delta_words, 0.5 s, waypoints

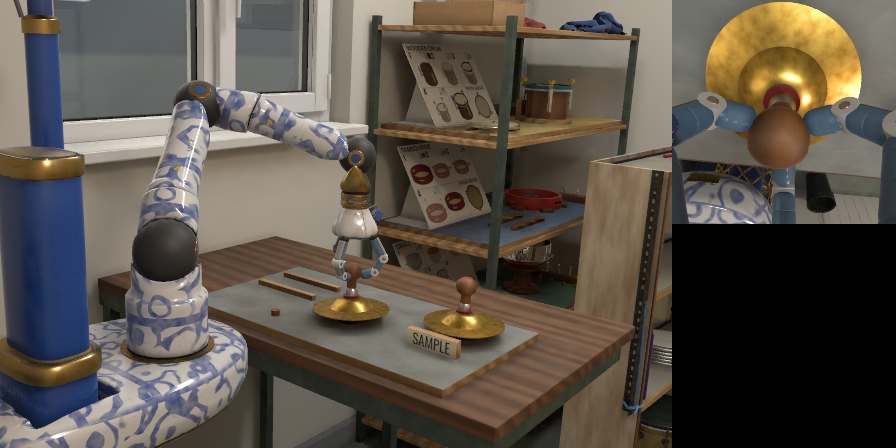R 48 464 1497, 0 100 -1, 47 0 -88, 35, tips 0 -30 133, 21 12 132, -20 11 132. Base. Camera 1433, 1 23 97, 100 -3 0

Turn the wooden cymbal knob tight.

R left 3 down 1 cw 66 close 15t500505498i491496495m508496495
